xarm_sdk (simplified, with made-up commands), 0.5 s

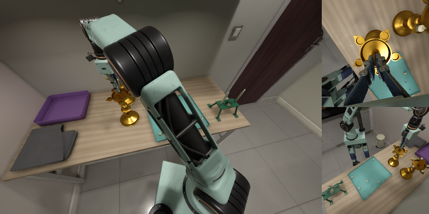R 390 488 1095, -1 1 -100, 97 24 -1, 5. Base. Camera -6 152 1503, 61 13 -78, 21 -98 0
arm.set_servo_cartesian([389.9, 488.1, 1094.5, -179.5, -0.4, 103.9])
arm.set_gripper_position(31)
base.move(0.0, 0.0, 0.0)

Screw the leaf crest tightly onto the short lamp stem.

arm.set_servo_cartesian([391.0, 485.5, 1094.5, -180.3, 0.7, 72.4])
arm.set_gripper_position(273)
